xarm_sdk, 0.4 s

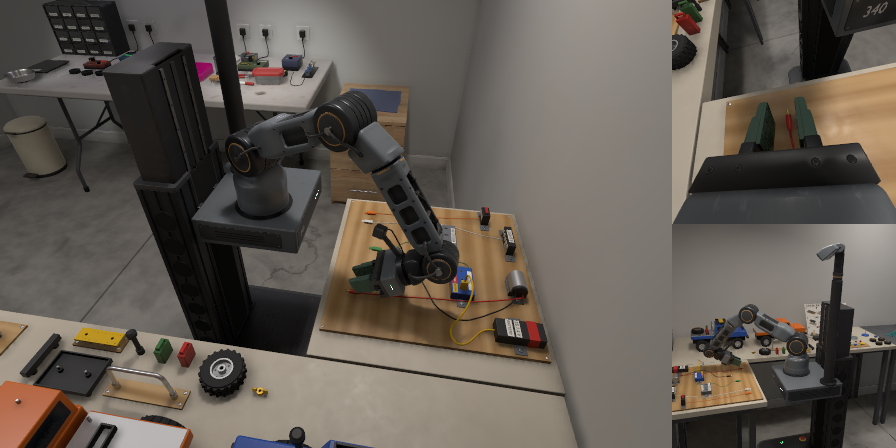R 359 -226 53, -88 3 -47, 3 100 0, 28. Base. Camera 428 -839 707, -15 76 -63, 98 19 -1
arm.set_servo_cartesian([358.5, -226.3, 52.6, 179.8, -62.0, 178.4])
arm.set_gripper_position(251)
base.move(0.0, 0.0, 0.0)

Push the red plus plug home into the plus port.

arm.set_servo_cartesian([358.2, -225.2, 26.0, 179.8, -62.0, 178.8])
arm.set_gripper_position(162)
